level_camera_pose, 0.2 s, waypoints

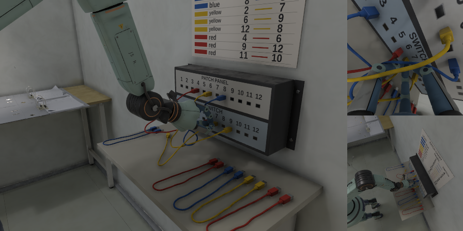R 103 292 745, 72 43 55, 70 -44 -57, 1, tips 0 -11 146, 3 3 146, -10 6 146. Base. Camera 414, -1 34 94, 100 3 0
R526573436572543555570456443001t500500500i500500500m500500500 B500500500

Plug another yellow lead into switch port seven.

R525573436572543555570456443016t500494501i512506501m497502500
